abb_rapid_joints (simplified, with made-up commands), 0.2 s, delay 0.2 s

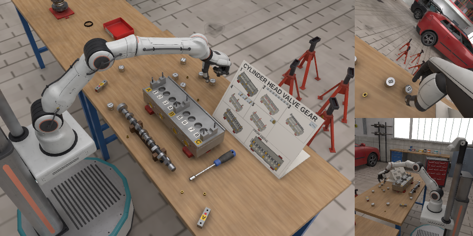R joints 20 41 64 1 47 -35, 822 -222 56, -1 0 -100, 100 -9 -1, 30, tips 21 30 177, 22 102 178, 9 62 106, -14 57 93, -30 56 85. Torso joints 377. Base. Camera -123 -1041 1178, 43 49 -76, 75 -66 0
MoveAbsJ [20.1,41.1,63.9,1.5,46.5,-34.9], v10, fine, tool0;
g_MoveTo 30.4;
Set_thumb [21.3,30.5,176.6];
Set_index [21.8,102.4,177.9];
Set_middle [8.7,61.9,106.0];
Set_ring [-14.1,57.5,93.4];
Set_little [-30.1,55.8,85.0];
Set_torso [376.7];
Set_base [0.0,0.0,0.0];

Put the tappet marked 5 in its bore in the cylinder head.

MoveAbsJ [20.2,41.7,65.3,3.4,44.1,-35.4], v80, fine, tool0;
g_MoveTo 17.6;
Set_thumb [21.3,41.7,176.6];
Set_index [21.8,92.8,177.9];
Set_middle [8.7,62.0,106.1];
Set_ring [-14.2,57.7,93.7];
Set_little [-30.3,56.0,85.1];
